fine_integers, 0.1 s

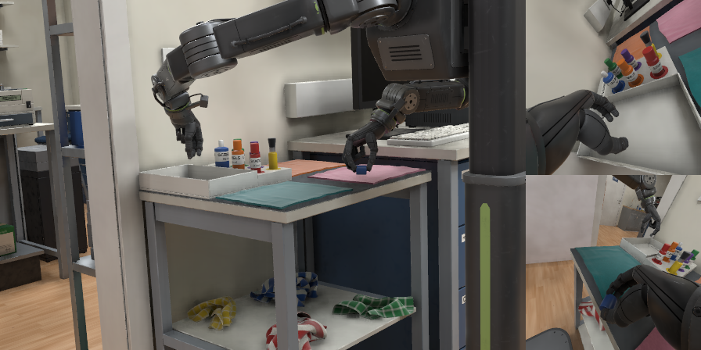R 268 -29 856, -24 36 -90, 80 60 3, 20, tips 12 22 104, 20 54 105, 5 54 105, -8 36 47, -18 35 42. L 618 186 898, 0 0 -100, -53 85 0, 35, tips 13 -15 104, 20 -63 105, 5 -63 105, -8 -34 55, -18 -33 50. Base. Camera -671 1260 1095, 69 -71 -15, -72 -69 -5
26758,-2889,85600,-12123,-24587,-3131,1972,1224,2173,10439,1965,5446,10458,528,5365,10504,-815,3610,4699,-1832,3491,4249,61756,18625,89772,-8733,30165,46,3534,1268,-1539,10444,1995,-6322,10518,502,-6343,10526,-844,-3356,5544,-1787,-3265,4976,0,0,0

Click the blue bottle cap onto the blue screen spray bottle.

32593,-3515,87068,-11981,-26306,-1948,478,1368,3100,10228,1911,4981,10323,540,4943,10404,-823,3627,4694,-1805,3492,4244,61756,18653,89774,-8732,30169,39,3536,1269,-1490,10444,1992,-6262,10514,499,-6350,10523,-851,-3356,5553,-1730,-3275,4903,-5,0,0
